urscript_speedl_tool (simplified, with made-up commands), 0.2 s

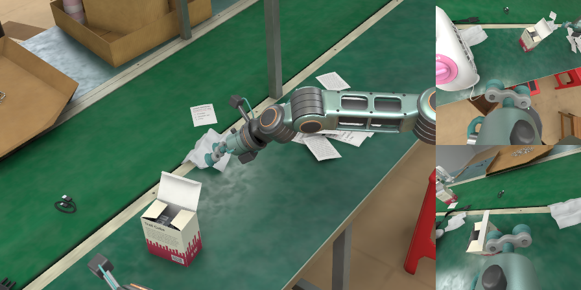R -97 866 1075, -80 55 23, 35 12 93, 40. L -193 751 557, -17 78 60, 93 -9 37, 40. Camera 1069, -6 61 79, 100 10 0

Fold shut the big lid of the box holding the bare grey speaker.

right: speedl(in_tool([-0.029, -0.016, 0.134, 0.00, 0.00, 0.00]), a=5)
right: rq_move(0)
left: speedl(in_tool([0.000, 0.000, 0.000, 0.00, 0.00, 0.00]), a=5)
left: rq_move(0)
